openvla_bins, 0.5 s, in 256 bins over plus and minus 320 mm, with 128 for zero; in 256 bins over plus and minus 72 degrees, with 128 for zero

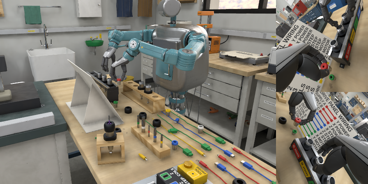R -183 -149 1430, 0 94 34, -57 28 -77, 39, tips 15 20 124, 24 74 126, 6 74 126. L -110 -75 1286, 1 94 34, 100 2 -9, 16, tips 15 -31 124, 24 -62 125, 6 -63 125. Base. Camera 521, 0 -94 -34

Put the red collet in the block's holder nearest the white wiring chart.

168 124 137 128 71 107 104 128 128 128 128 128 128 128 128 128 107 107 147 128 155 138 4 128 128 128 128 128 128 128 128 128 128 128 128
